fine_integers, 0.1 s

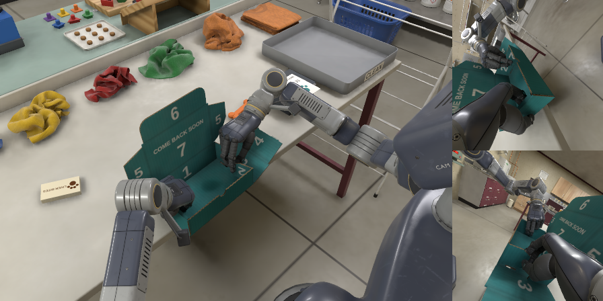R 504 -96 843, -16 37 -91, 7 93 36, 0, tips 18 46 121, 23 62 127, 5 50 121, -11 43 56, -22 42 51. L 512 110 824, 35 6 -93, -4 100 5, 5, tips 15 -37 123, 23 -57 124, 6 -57 123, -10 -43 54, -22 -42 51. Base. Camera 37 407 1555, 51 -51 -69, -71 -71 0
50372,-9584,84348,-577,-29128,-5605,0,1789,4627,12118,2265,6163,12651,530,4987,12148,-1050,4329,5583,-2197,4167,5084,51198,10971,82385,-402,27773,785,491,1453,-3737,12288,2305,-5720,12360,603,-5736,12290,-981,-4323,5394,-2236,-4170,5065,0,0,0

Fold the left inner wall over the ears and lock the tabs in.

50329,-9727,87293,-616,-29136,-5759,2252,1586,3158,12314,2246,6994,12543,580,6310,12394,-1050,4229,6033,-2147,4017,5384,51253,11131,81449,-411,27931,852,0,1658,-5110,11797,2252,-5366,12244,549,-5331,12107,-986,-4304,5589,-2164,-4177,5157,13,9,-1
